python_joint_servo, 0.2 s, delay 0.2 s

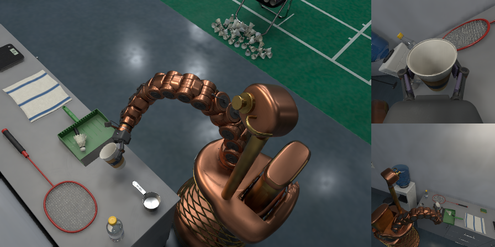R joints -11 17 -9 24 -89 -30 -112, 424 452 147, -42 89 -19, 78 24 -59, 72. Torso joints 603. Camera -172 774 1383, 33 -47 -82, -72 -69 10
arm.servo_j([-0.197, 0.297, -0.162, 0.421, -1.556, -0.523, -1.962])
arm.gripper.move(0.072)
torso.move(0.603)

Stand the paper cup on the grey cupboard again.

arm.servo_j([-0.199, 0.312, -0.173, 0.419, -1.605, -0.537, -2.287])
arm.gripper.move(0.070)
